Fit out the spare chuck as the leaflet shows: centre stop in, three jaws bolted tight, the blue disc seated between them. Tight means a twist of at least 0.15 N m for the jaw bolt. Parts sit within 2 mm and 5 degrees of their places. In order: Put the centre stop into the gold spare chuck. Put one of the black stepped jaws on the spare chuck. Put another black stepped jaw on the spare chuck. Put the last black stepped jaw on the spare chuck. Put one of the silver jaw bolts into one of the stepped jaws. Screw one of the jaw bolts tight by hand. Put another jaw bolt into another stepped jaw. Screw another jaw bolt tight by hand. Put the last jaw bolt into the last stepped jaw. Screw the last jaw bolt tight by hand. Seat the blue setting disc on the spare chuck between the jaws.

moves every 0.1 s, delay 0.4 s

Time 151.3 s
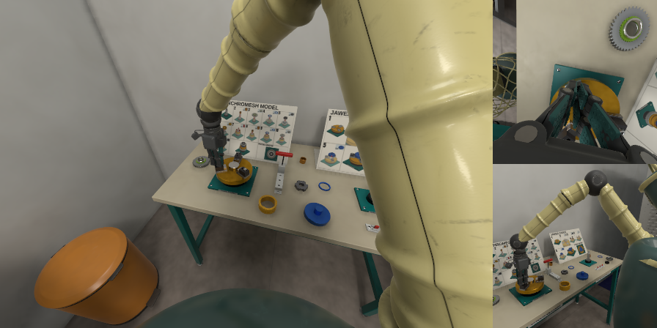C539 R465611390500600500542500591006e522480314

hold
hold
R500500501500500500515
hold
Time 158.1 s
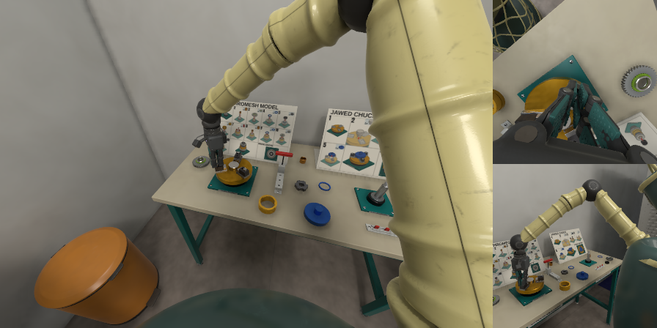C539 R465612390500600499468501595006e541486326

R500497500501517500500
R500497500500504500500
hold
R500497500500500499514
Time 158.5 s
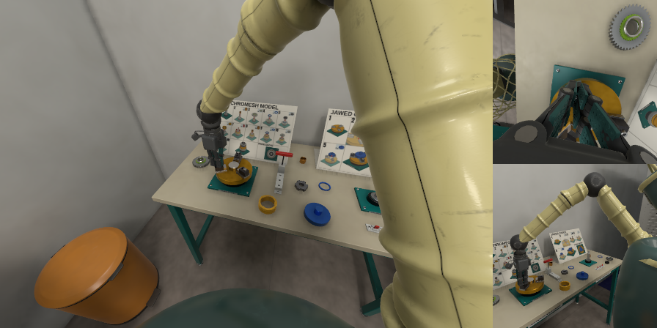C539 R465612390500600500547500588006e523480315

hold
hold
hold
hold
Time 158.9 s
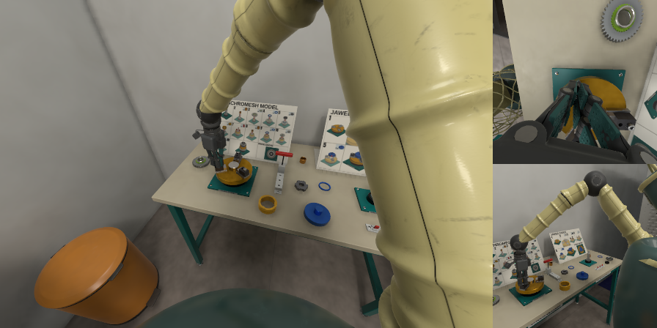C539 R465612390500600500550500586006e522480315

R500501500500486500500e513502507
R500501499500464500500
R501501500500451500500e535509521
R500500500500447500500
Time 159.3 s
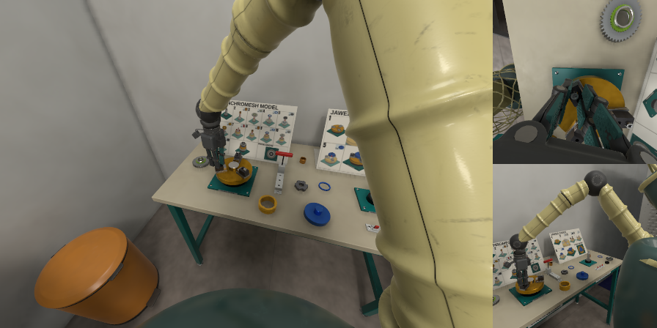C539 R465612390500600500550500586020e522480314

R499500500500447500500e536515522
R500500499499447500500
R501500500499447500500e533519522
R500500501500447500500
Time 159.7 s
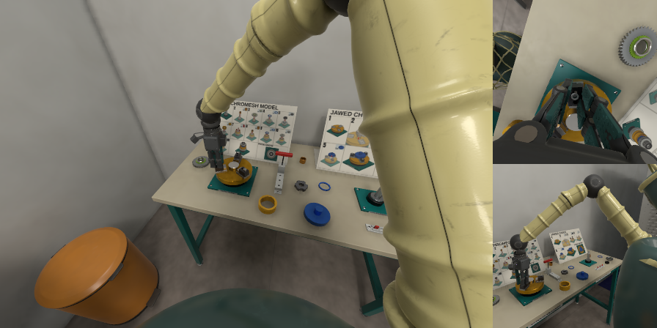C539 R465612390500600500498500600020e531482320

R499501500500447500500e529522520
R499501499500447500500
R501501500500447500500e526524518
R500500500500447500500
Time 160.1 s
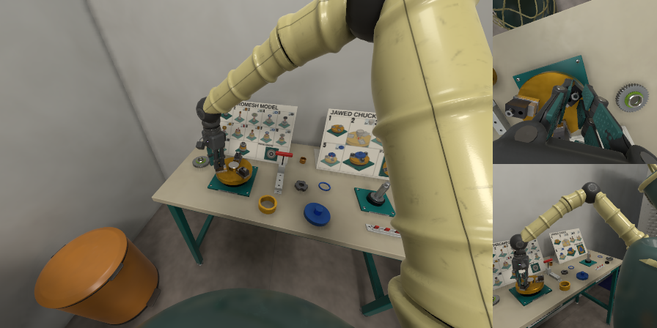C539 R465612390500600500426500567020e546489329

R500500500500447499500e521525516
R499500500500447499500
R500501499499447500500e518525514
R500501499499447500500
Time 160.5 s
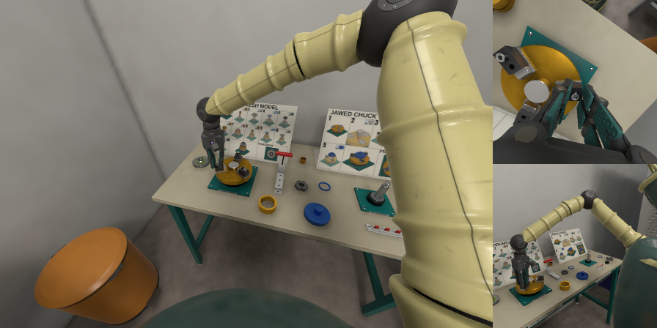C539 R465612390500600500400500493020e558498337

R500501500500447500500e514524512
R499500500500447500500
R499500499500447500500e512524511
R500500500500447500500
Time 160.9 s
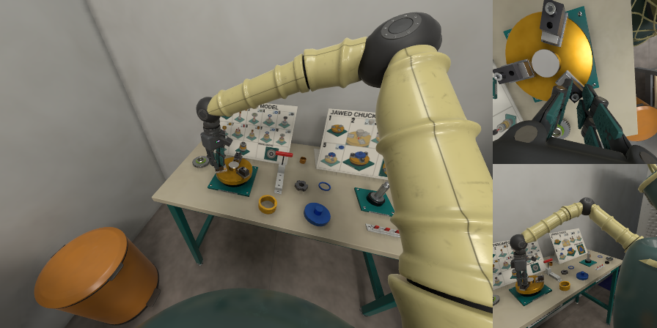C539 R465612390500600500435500424020e566509343

R500501500500446500500e509521509
R499500499500446499500e507521508
R500501499500447499500
R500501500499447500500e507518506
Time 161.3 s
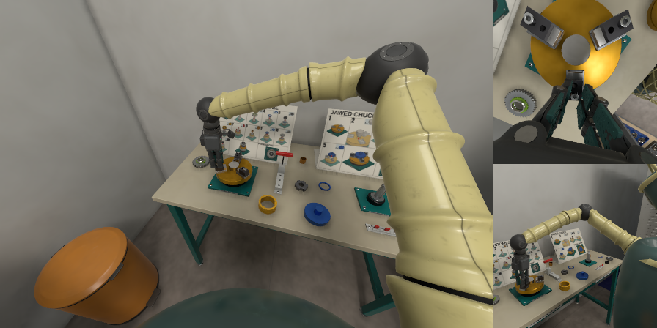C539 R465612390500600500510500401020e572519348

R500500500499447500500e507520507
R500501500500447500500
R499500500500461500500e503512504
R499500499500482500500
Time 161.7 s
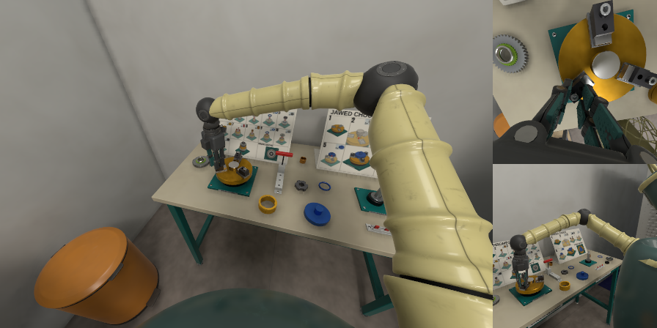C539 R465612390500600500579500439020e576527351

hold
hold
R500500500500500500479
hold
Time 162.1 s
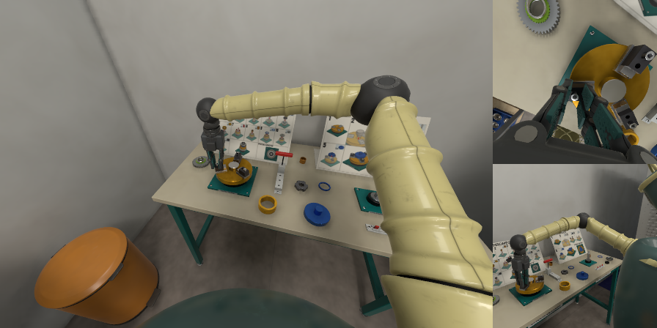C539 R465612390500600500600500499020e578535354

hold
hold
R500499500500501500500
R500499500500514500500
R500499500500535500500e497489496
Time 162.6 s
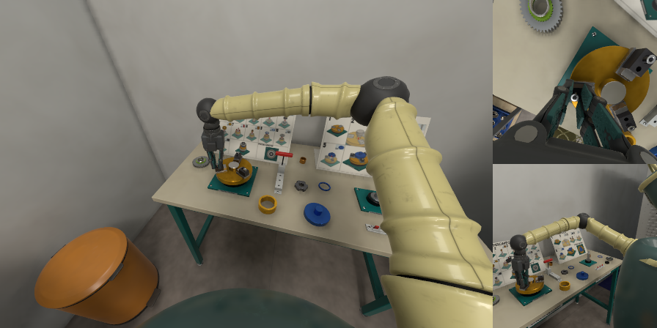C539 R465612390500600500600500500009e578535354

R500499500500549500500e495485495
R500499500500553500500e494484495
R500499500500553499500
R500499500500554499500e492480493
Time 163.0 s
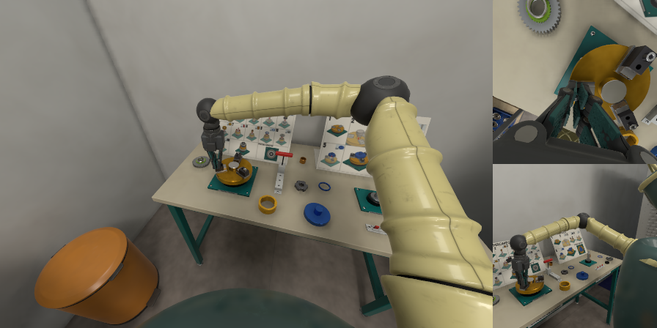C539 R465612390500600500600500492006e578534353

R500499500501553500500
R500499500501553500500e492480492
R500499500500553499500
R500499500500553499500e489479491
